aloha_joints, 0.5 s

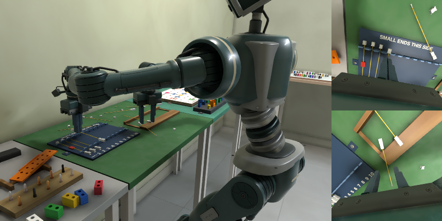R joints 76 -8 -86 77 -104 92 100, 393 132 54, -1 1 -100, -26 -96 0, 40. L joints 72 61 -77 85 81 -87 37, 492 395 49, 0 1 -100, 25 -97 -1, 1. Torso joints 349. Base. Camera -419 870 446, 66 -69 -30, -71 -70 4
[1.254, 1.071, -1.335, 1.485, 1.420, -1.520, 0.654, 0.01, 1.333, -0.142, -1.502, 1.343, -1.816, 1.610, 1.737, 0.36, 0.349, 0.000, 0.000, 0.000]

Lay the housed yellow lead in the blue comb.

[1.204, 1.057, -1.346, 1.465, 1.400, -1.462, 0.660, 0.11, 1.262, -0.178, -1.576, 1.492, -1.870, 1.589, 1.924, 0.10, 0.349, 0.000, 0.000, 0.000]
